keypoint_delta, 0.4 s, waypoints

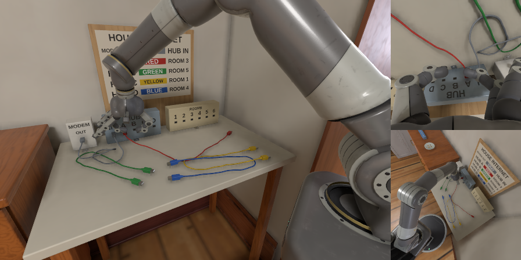R -254 313 661, -12 94 32, -98 -6 -20, 31, tips 0 -28 158, 30 124 157, 0 26 160, -30 125 157. Base. Camera 1223, 0 42 91, 100 -1 0

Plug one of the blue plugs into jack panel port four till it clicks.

R554494494511513421522513466t500500500i500500500m500500500r500499500 B500500500
